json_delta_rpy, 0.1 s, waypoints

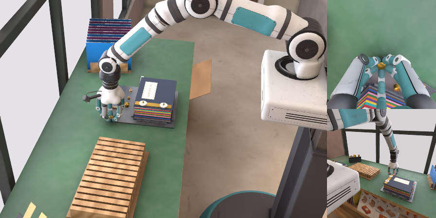R 703 18 22, 0 0 -100, -23 -97 0, 17, tips 0 -18 146, 16 -5 146, 10 13 146, -9 13 146, -16 -5 146. Base. Camera 323 1270 1076, 11 -78 -61, -98 -18 6

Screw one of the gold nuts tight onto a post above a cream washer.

{"arm": {"position": {"x": 0.0, "y": 0.0, "z": 6.3}, "grip": 0.01, "thumb": {"thumb_x": 0.0, "thumb_y": 7.5, "thumb_z": -4.7}, "index": {"index_x": -11.4, "index_y": 4.1, "index_z": -7.6}, "middle": {"middle_x": -7.8, "middle_y": -10.3, "middle_z": -7.4}, "ring": {"ring_x": 6.7, "ring_y": -9.4, "ring_z": -7.4}, "little": {"little_x": 11.6, "little_y": 3.9, "little_z": -7.6}}, "base": {"forward": 0.2, "left": -0.3, "turn_left": 0.0}}
